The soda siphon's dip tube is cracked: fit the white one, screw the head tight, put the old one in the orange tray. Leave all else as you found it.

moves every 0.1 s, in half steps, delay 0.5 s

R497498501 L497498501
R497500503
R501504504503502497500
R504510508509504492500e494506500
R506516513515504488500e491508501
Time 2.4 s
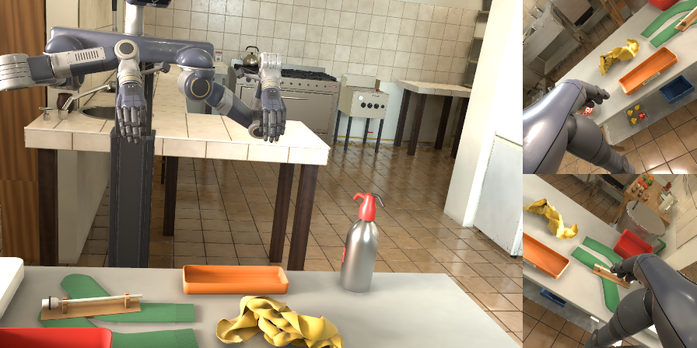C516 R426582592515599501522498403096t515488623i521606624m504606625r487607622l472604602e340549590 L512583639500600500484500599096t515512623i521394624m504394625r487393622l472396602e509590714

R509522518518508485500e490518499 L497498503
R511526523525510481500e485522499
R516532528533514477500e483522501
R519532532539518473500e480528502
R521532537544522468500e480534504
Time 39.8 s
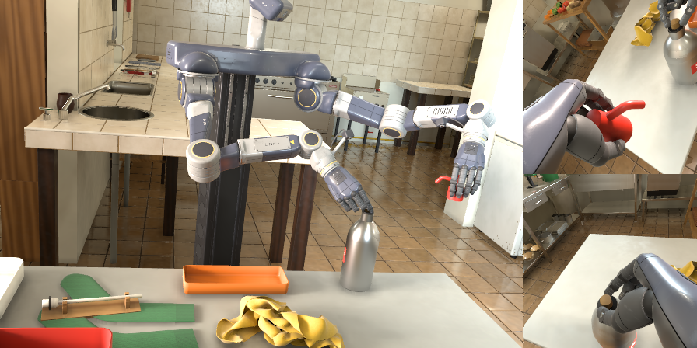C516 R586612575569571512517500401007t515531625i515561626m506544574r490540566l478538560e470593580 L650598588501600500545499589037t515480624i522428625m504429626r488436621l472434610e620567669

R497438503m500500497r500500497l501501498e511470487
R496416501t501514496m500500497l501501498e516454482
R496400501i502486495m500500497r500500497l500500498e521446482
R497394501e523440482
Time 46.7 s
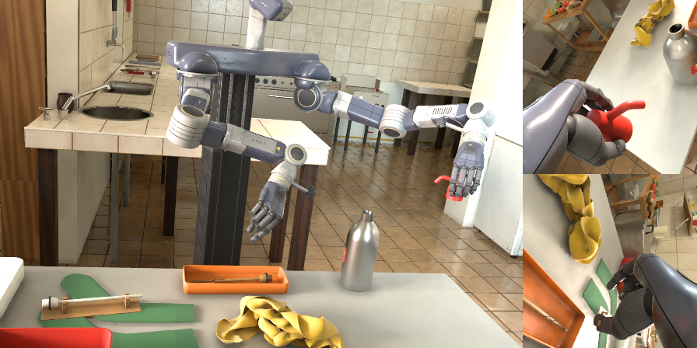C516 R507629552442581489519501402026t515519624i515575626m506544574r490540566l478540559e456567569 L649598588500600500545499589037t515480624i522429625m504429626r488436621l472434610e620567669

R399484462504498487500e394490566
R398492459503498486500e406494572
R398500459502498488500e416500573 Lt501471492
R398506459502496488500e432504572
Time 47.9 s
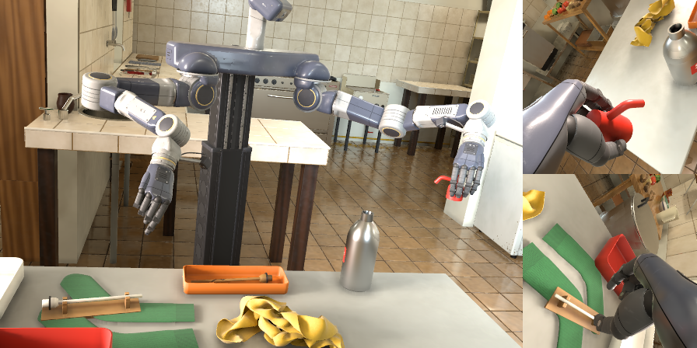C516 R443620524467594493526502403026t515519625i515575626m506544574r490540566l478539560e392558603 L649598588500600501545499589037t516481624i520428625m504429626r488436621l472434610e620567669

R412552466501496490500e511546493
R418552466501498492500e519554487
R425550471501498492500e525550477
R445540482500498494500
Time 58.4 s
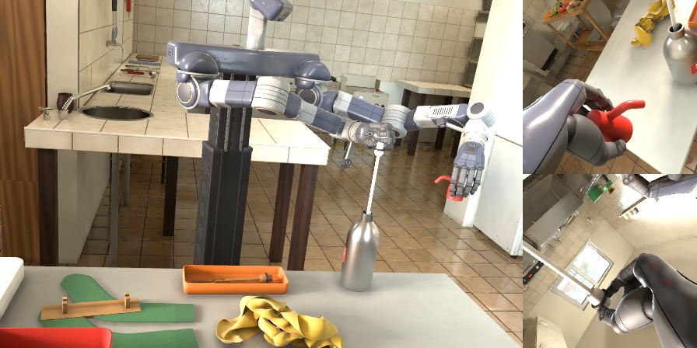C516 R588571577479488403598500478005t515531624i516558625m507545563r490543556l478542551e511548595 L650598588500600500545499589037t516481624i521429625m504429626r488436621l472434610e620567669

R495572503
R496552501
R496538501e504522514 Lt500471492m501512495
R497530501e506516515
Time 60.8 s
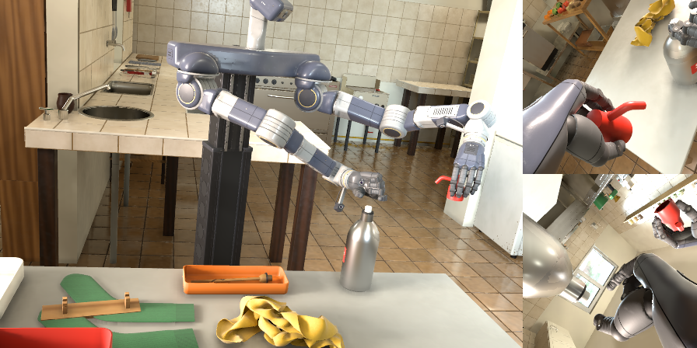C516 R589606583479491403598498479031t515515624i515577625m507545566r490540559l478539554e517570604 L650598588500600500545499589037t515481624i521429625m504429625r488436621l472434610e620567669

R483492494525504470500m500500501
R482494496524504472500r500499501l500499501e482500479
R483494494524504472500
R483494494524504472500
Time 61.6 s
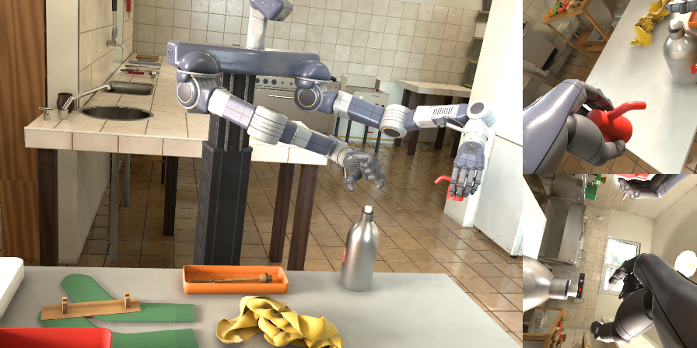C516 R584601583480535408590469468040t515509624i515584625m506544574r490541565l478540559e510567594 L650598588500600500545499589037t515481624i521429625m504429625r488436621l472434610e620567669

R481506494524504472500
R483506494524504472500
R483506494524502472500 Lt504471492m500511496
R481508494524502472500
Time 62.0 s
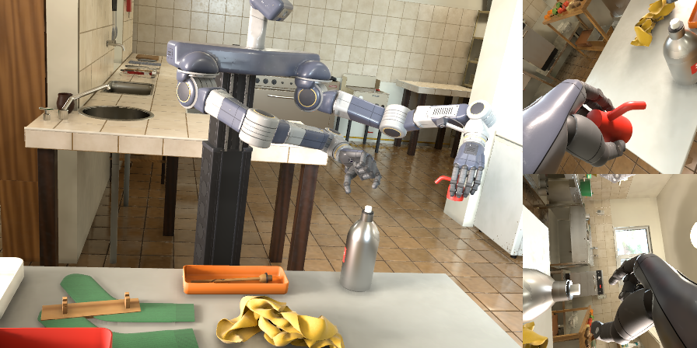C516 R581601581486555417581458459040t515509624i515584625m506544574r490540566l479539560e504569588 L650598588500600500545499589037t515481624i521429625m504429625r488436621l472434610e620567669

R479510493524504472500
R479512493525504470500e456526485 L493498502
R481514494525502470500 L482498498500496500500
R481518494524502472500 L464498494500488500500
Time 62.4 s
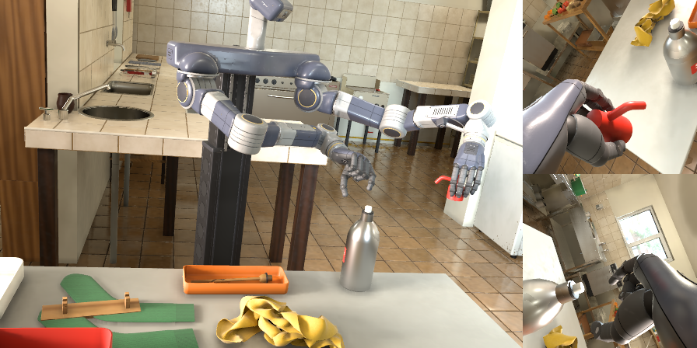C516 R578603580499570429569449449040t515509624i515584625m506544574r490540566l479539560e497573583 L650598588500600500545499589037t515481624i521429625m504429625r488436621l472434610e620567669

R479518493524504472500 L434496488500478500500
R480518491524504472500 L410496485500470500500
R479520493524502472500e447536501 L394496481500464500500e498534531
R479524493525502470500e444536502 L389498480500462500500e498522518
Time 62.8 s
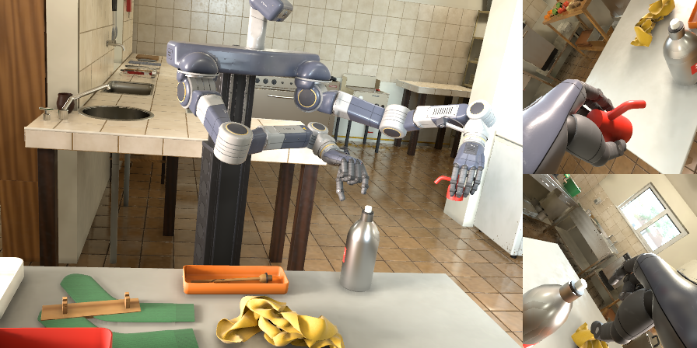C516 R575606579514581443557447437040t515509624i515584625m506544574r490540566l479539560e488579580 L649598588500600500545499589037t516481624i521429625m503429625r488436621l472434610e620567669

R479526493525504470500e444540509 L387498479500462500500e497514503
R481526494524504472500e444542515 L387496477499462502500e496506488
R482528492524502472500e443542519 L387496477499462502500e494498473
R481532494525502470500e441542525 L387498479500462500500
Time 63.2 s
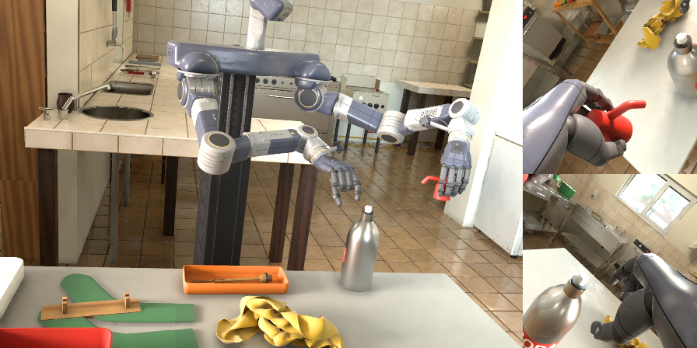C516 R572610578530586459544449426040t515509624i515584625m506544574r490540566l479539560e477587579 L637598585500600501531499595037t516481624i521429625m503429625r488436621l472434610e620574675

R479532493525504470500e442542529 L393504481500464500500t501471492m501511497
R479532493524504472500e444542534 L405510483500468500500
R481536494524502472500e445542538 L436518489500478500500
R483538494525502470500e447540544 L470522496500488500500
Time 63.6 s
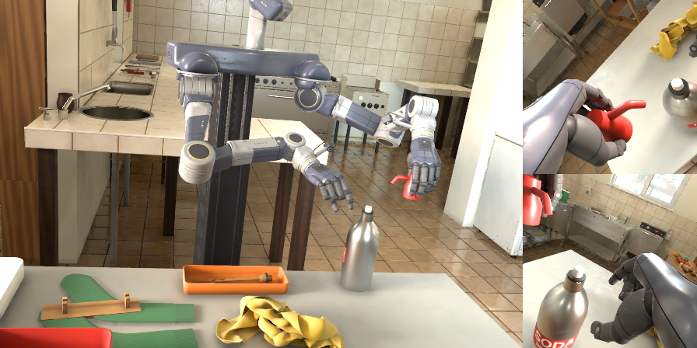C516 R569615577548584473531455416040t515509624i515584625m506544574r490540566l479539560e464596580 L613598580500600501503499600037t516481624i521429625m503429625r488436621l472434610e620577677

R483538494522504472500e452538549 L491516501
R482540496524504472500e456538555 L497506501
R482542496525502470500e461538559
R483542494524502472500
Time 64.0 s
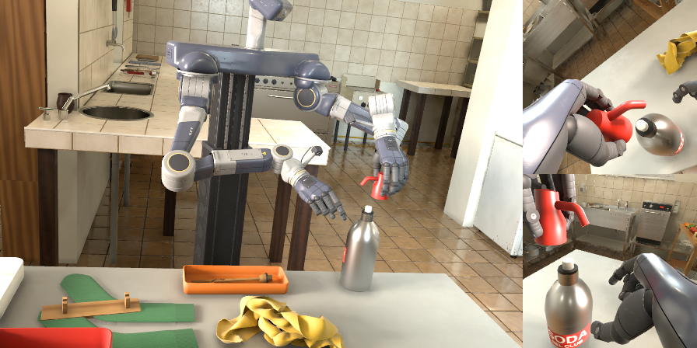C516 R566622575565575487521466408040t515509624i515584625m506544574r490540566l479539560e452605587 L591599576500600501477499597037t515481624i521429625m504429625r488436621l472434610e618576667

R483542494523504474500
R485538495521504475500
R488528498515502480500
R492518499510500489500
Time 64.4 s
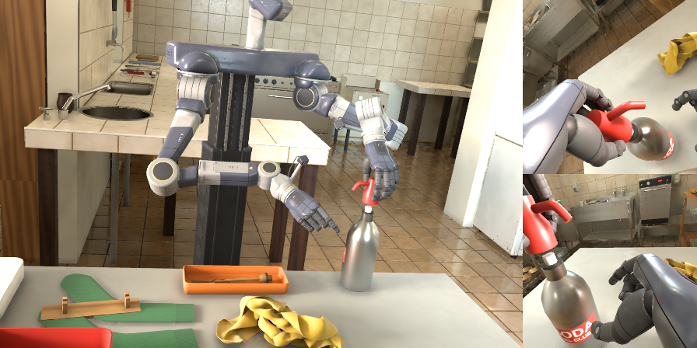C516 R563630574579561498513480403040t515509624i515584625m506544574r490540566l479539560e441614597 L587603575500600501471499596037t515481624i521429625m504429625r488436621l472434610e616577664

R496508501504500495500
R497502501501500498500
hold
hold
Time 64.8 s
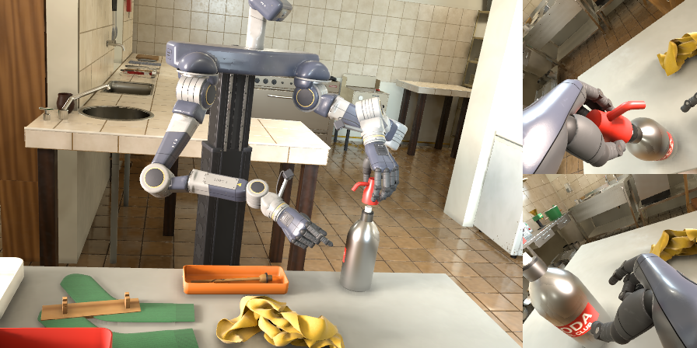C516 R560639573590543505508496400040t515509624i515584625m506544574r490540566l479539560e435622612 L587603575500600501472499596037t515481624i521429625m504429625r488436621l472434610e616577664

hold
Rt500498501i500503501m500500504r500500501
Rt500492501i502510501m499503520r499499514l500499504
Rt500485500i504514501m498524542r498511539l501500525
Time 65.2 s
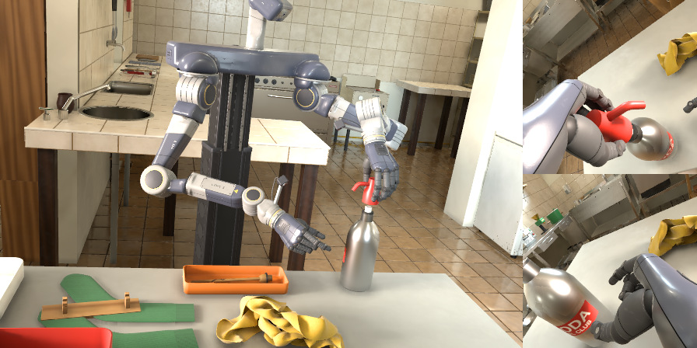C516 R559641573593537507508500400040t515509624i515584625m506544574r490540566l479539560e435624617 L587603575500600501472499596037t515481624i521429625m504429625r488436621l472434610e616577664

Rt500483499i505517499m498548545r497545554l497523546
Rt500486498m499558530r498560542l491557541
Ri502506498r499551518l492558521
Rm500521500r500530500l496541498
Rr500514498l500518493
R499500502l501508496
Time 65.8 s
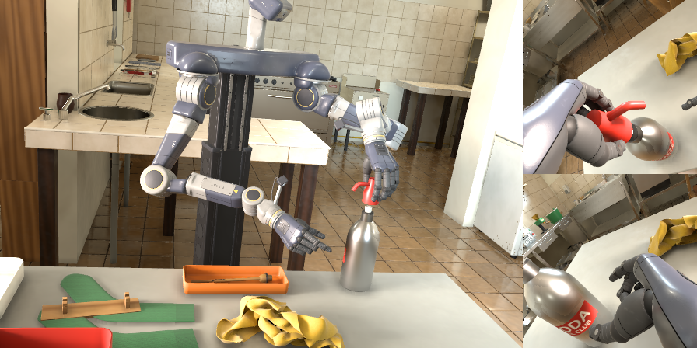C516 R559641573592537507508500400054t515501625i517594626m505547595r490539581l480537567e435624617 L587603575500600501472499596037t515481624i521429625m504429625r488436621l472434610e616577664

R509504503m500501500l500507496 L497500501
R524510504 L497504501497500501500
R547518505e547510497 L497510501
R564524505e565510494 L497512501
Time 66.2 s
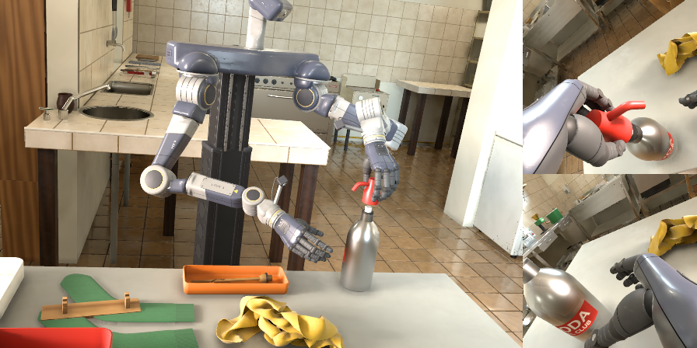C516 R559641573592537507508500400096t515488623i521605624m504604626r487600623l471595607e435624617 L587603575500600501472499596037t515481624i521429625m504429625r488436621l472434610e616577664

R570522506e569506489 L497512501
R567518508e567498482 L499512502
R563510506 L499510504499500502500
R557506506 L497508503
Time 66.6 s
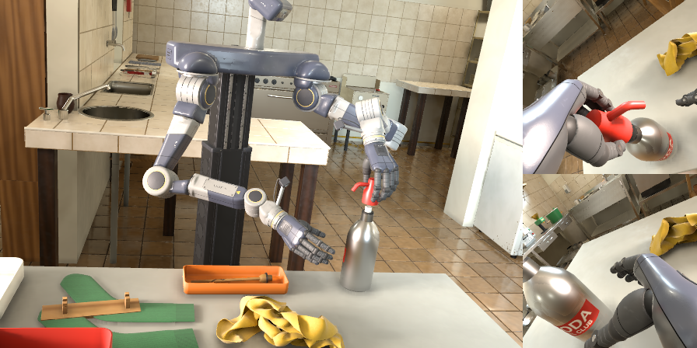C516 R562643573592537507508500400096t515488623i521605624m504607625r487607622l472602603e438625617 L587603575500600500472500596037t515481624i521429625m504429625r488436621l472434610e616578665

R545502505 L497506501
R530500504 L497504501
R515498501 Lt503471492i499518495
hold
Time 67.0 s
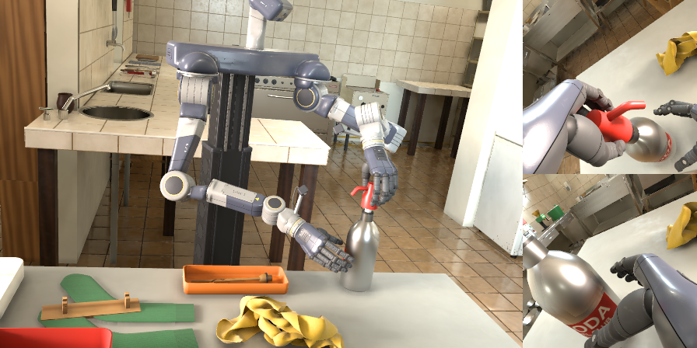C516 R577648574592538508508500400096t515487623i521605624m504607625r487607622l473602603e452626614 L587606574500600500471500596037t515481624i521429625m504429625r488436621l472434610e616580665

hold
hold
Rt500508501i500487501m500491500r500491500l500492504 L496504501501500498500
Rt500512501i500483501m500487500r500488500l500489505 L496510501
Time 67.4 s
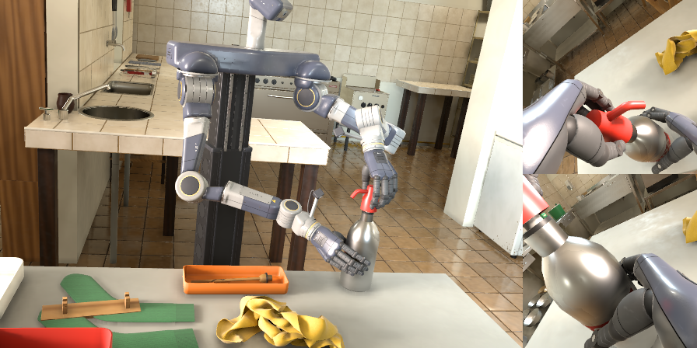C516 R587649575592538507508500400096t515487623i521605624m504607625r487607622l473602603e462624611 L587608575499600500472500596037t515481624i521429625m504429625r488436621l472434610e616581666

Rt500514501i500488501m500487500r500489500l500490505 L496508501
Rt500502501i500501501m500494501r500491500l500497501 L496506501
Rt500512502i500493501m500499500 L497504503
Rt500525502i500485501m500496500r500498500 L498504506
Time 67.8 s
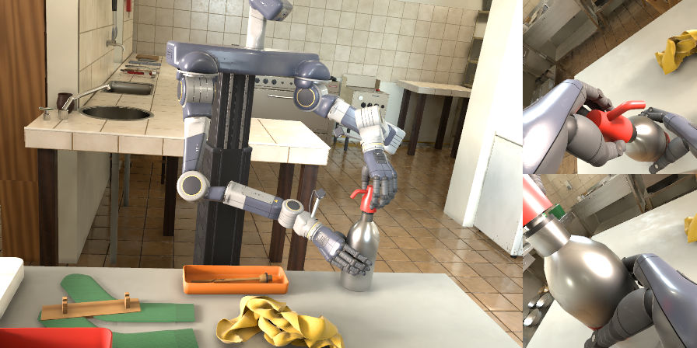C516 R588649575592538507508500400096t515488623i521605624m504606625r487607622l473602604e462624611 L587608575499600500471500596037t515481624i521429625m504429625r488436621l472434610e616581666

Rt501536500i500479500m500494500r500498500 L501502503
Rm500493500r500496500 L502502501
L499500497
Rl499501500 L497500497
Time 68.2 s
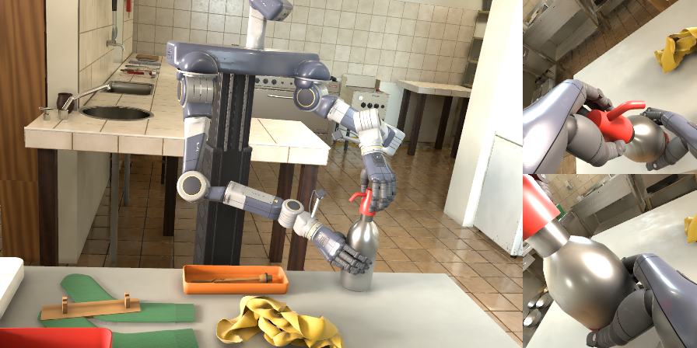C516 R588649575592538507508500400087t515494624i521597625m504596625r487595622l473591609e462624611 L586611574499600500471500596037t515481624i521429625m504429625r488436621l472434610e615582666

Rt500531500 L496500499
L497500503498502499500
L497500503498512499500
L497500501500526500500
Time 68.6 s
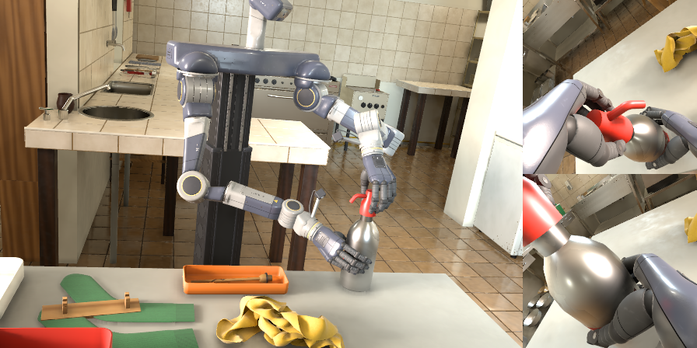C516 R588649575592538507508500400082t516498624i521594625m504596625r487596622l473591608e462624611 L587612575499600500472500596037t516481624i521429625m504429625r488436621l472434610e615583667

L496500501500544500500
L496500501500558500500
L497500501500564500500
L497500501500564500500e504494501
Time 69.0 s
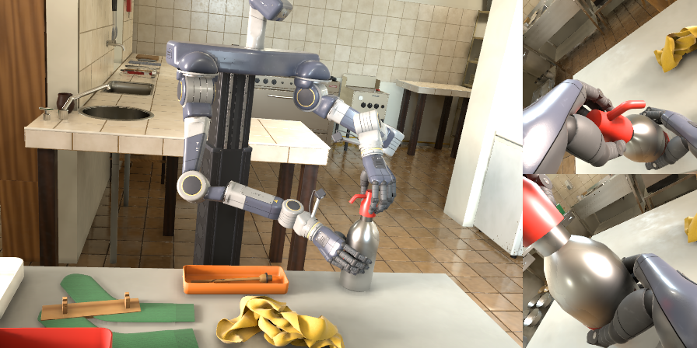C516 R588649575592538507508500400082t516498624i521594625m504596625r487596621l472592608e462624610 L587612575500600500473500596037t516481624i521429625m504430625r488436621l472434610e615583667

R497498501 L496500501500564500500
L496500501500558500500
Ri499481501m500492500r501494501l501499500 L496500501498536499500
L497500501498514499500
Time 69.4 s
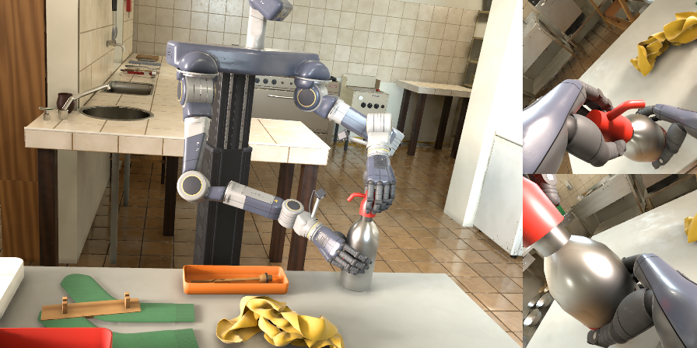C516 R588649575592538507508500400082t515498624i521594625m504596625r487596621l472592608e462624611 L586612575500600500508500600037t516481624i521429625m504430625r488436621l472434610e616584670

hold
Rr501495500l500501500 Lt501470492m501510497
Lt500477495i500514497m501507498
L497498501t500492499i500505499m500503499
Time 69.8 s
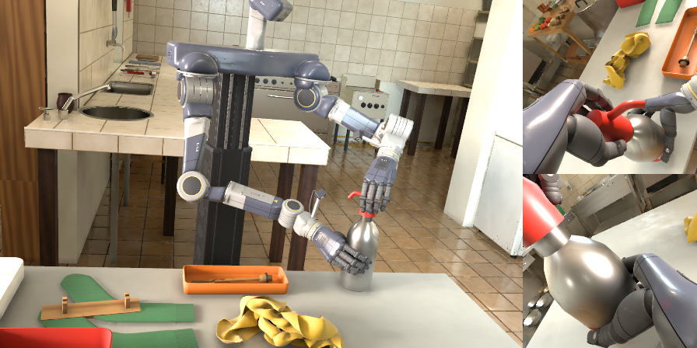C516 R588649575592538507508500400082t516498624i521594625m504596625r487596621l472592608e462624611 L586612575500600500550500587037t516481624i521429625m504430625r488436621l472434610e616583669

L499498504t500501500i500499500m500499500r500499500l500499500
Rl500499501 L499498504t500502500i499498500m500498500r500497500l500497500
L501496504497500501500t501503500i499497500m500497500r500496500l500496500
L500488506492500504500t500504500i500496500m500496500r500495500l500495500
L502482507485500508500t500509500i500488500m500489500r500486500l499481500
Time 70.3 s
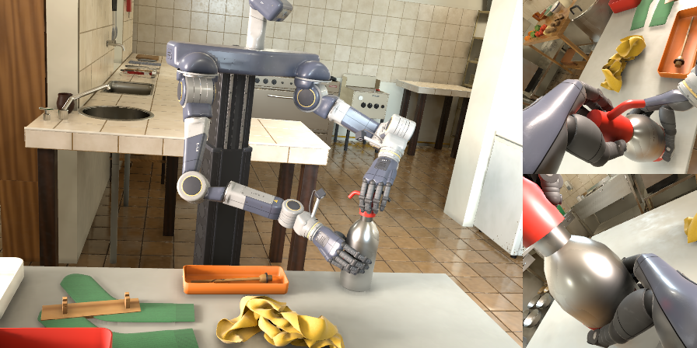C516 R588649575592538507508500400082t515498624i521594625m504596625r487596621l472593608e462624611 L586612575500600500552500585037t516481624i521429625m504430625r488436621l472434610e616583668

L504476508479500512500t499516500i500478499m500483500r500479501l499479499
L506474506478500516500t499517500m500482500r500481501l500479497
L508472501476500515500t499511500i500489500m500487500r500484500l502490497e493526527
L513472494476500515500r500490499l501493497e491524520
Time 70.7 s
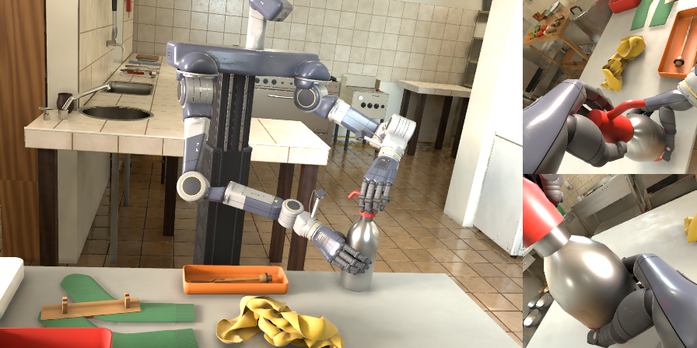C516 R588649575592538507508500400082t515498624i521594625m504596625r488596621l472592608e462624611 L587612575499600499552501585042t516484624i521426626m504427626r487433621l472431610e616583669

L518474483477500513500e490520505
L518480472482498511500
L511486455490494505500
L501494441497488501500
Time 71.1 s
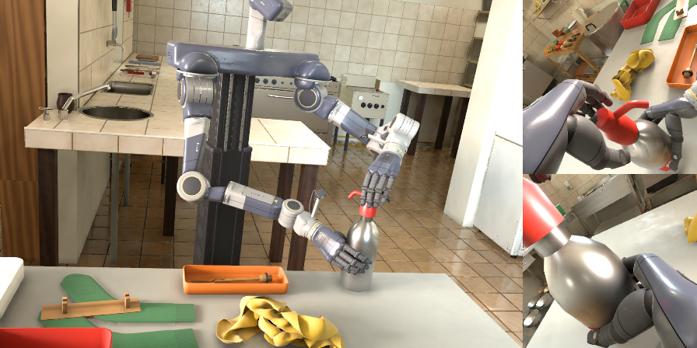C516 R588649575592538507508500400082t515498624i521594625m504596625r488596621l472592608e462624611 L588607576491599486551517584075t515498625i521406625m504411626r487413623l471410609e615589675

L476496433500486500500
L450498435500486500500e494482449
L429498459498484499500
L420498492498484499500t501499500
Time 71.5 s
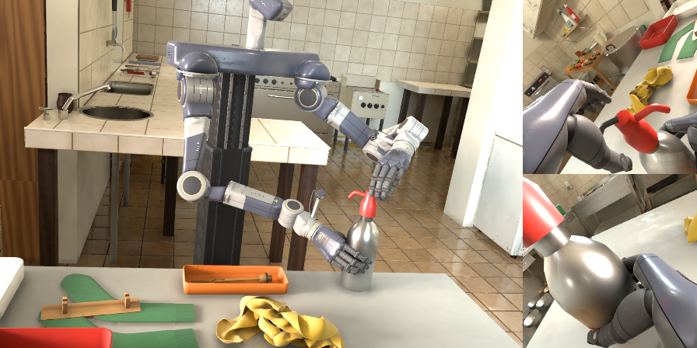C516 R588649575592538507508500400082t515498624i521594625m504596625r488596621l472592608e462624611 L591601571482593469548536580084t515503625i521403626m504404626r487404622l473405607e613593677

L427498530498486499500t502499500
L446498560500486500500
L483500576500484500500t503500500e506520559
L518500580500484500500e506518571
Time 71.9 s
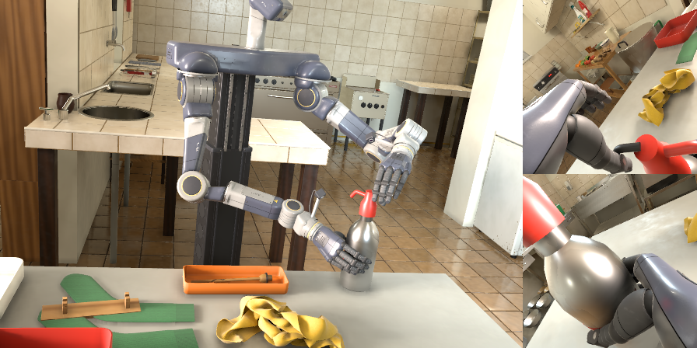C516 R588649575592537507507500400082t516498624i521594625m504596625r488596621l472592608e462624611 L588601557483593467540537584085t514504624i521403626m504404626r487404622l473405607e612590667

Rr500494501 L551500561500484500500e504514565
L573500535500486500500
L581500498503486499500t499502500
L575502466503486499500
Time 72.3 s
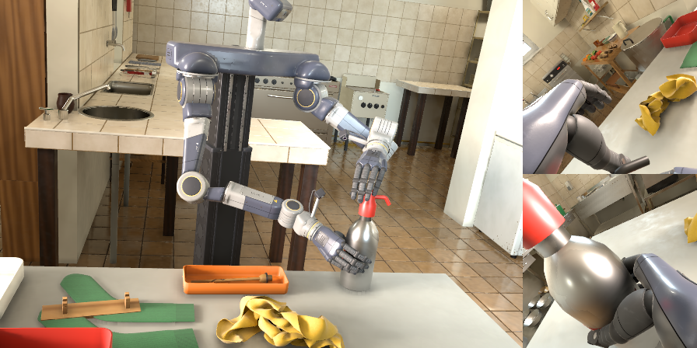C516 R588649575593537507508500400082t515498624i521594625m504596625r488596621l472592608e462624611 L574601561488593465531537588083t514502625i521403626m504404626r487404622l473405607e612593670

L548500438500486500500
L518498422498486499500t498501499e502476437
L479498425499486497500
L448500440501486498500t498499500
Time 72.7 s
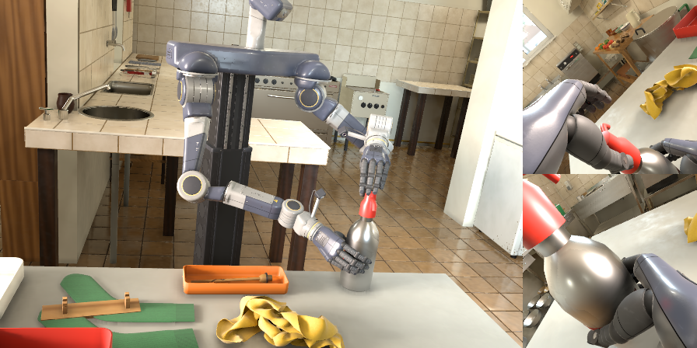C516 R588649575592538507507500400082t515498624i521594625m504596625r487596622l472592608e462624611 L583601574492592463520538590083t517502625i521403626m504404626r487404622l473405607e613596684

L427500471500484500500t499498500
L420500507498484499500t501497501
L431500542498486499500
L454500569500486500500e493528527
